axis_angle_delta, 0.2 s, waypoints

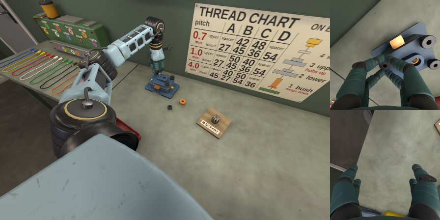R 376 -249 269, -1 0 -100, 66 75 -1, 112, tips 19 -66 131, 19 66 131, -19 66 131, -19 -66 131. L 490 531 86, 0 0 -100, -25 -97 0, 0, tips 19 5 131, 19 -7 131, -19 -6 130, -19 5 130. Base. Head 47 52. Camera 104 55 514, 42 44 -79, 73 -68 0

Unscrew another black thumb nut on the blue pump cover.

right position: 0.0 0.0 0.0; index: 0.0 0.0 0.0; middle: 0.0 0.0 0.0; ring: 0.0 0.0 0.0
left position: 0.0 0.0 0.0; rotation: 0.00 0.00 1.00 40.5; thumb: 0.0 -0.9 -0.4; index: 0.0 1.5 -0.8; middle: 0.0 1.4 -0.7; ring: 0.0 -1.4 -0.8
base: 0.0 0.0 0.0
